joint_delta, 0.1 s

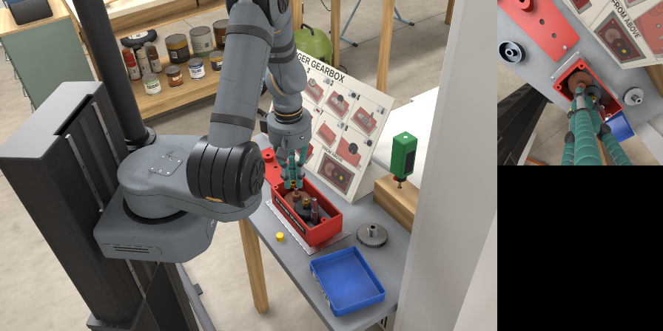R joints 16 -94 37 125 -6 21 -55, 276 258 968, 0 0 -100, 79 62 0, 18. Torso joints 888. Base. Camera 392 -555 1722, -21 74 -64, 98 17 -11

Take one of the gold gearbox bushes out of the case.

R523432483560512453557483 B500500500
